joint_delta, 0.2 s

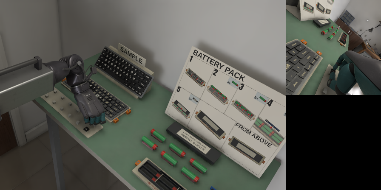R joints -4 83 163 -36 -88 99, 697 -65 9, 0 2 -100, -5 -100 -2, 0, tips 18 35 104, 19 59 104, 7 33 79, -8 29 72, -17 30 63. Torso joints 649. Base. Camera 216 -596 811, 61 42 -67, 66 -75 12

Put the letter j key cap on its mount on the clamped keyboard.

R484505518498491513500t500501498i500496498m500500499r500499497l501500499 B500500500
